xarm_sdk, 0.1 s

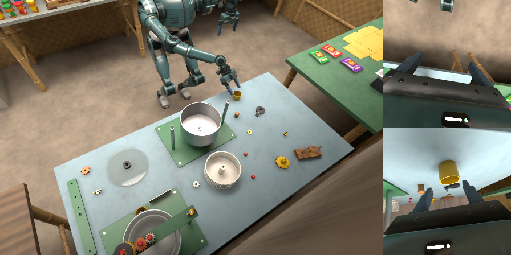R 688 81 74, 65 26 -72, -37 93 0, 72. L 369 192 260, 0 0 -100, 0 100 0, 110. Base. Camera 1353 -660 1061, -46 30 -84, 49 87 5
right.set_servo_cartesian([687.8, 80.9, 74.4, 179.7, 44.1, -158.4])
right.set_gripper_position(553)
left.set_servo_cartesian([369.3, 192.5, 259.9, 180.0, 0.0, -180.0])
left.set_gripper_position(850)
base.move(0.0, 0.0, 0.0)

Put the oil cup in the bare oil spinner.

right.set_servo_cartesian([687.9, 99.4, 78.4, 179.8, 44.1, -158.4])
left.set_servo_cartesian([369.3, 192.8, 259.9, 180.0, 0.0, -180.0])
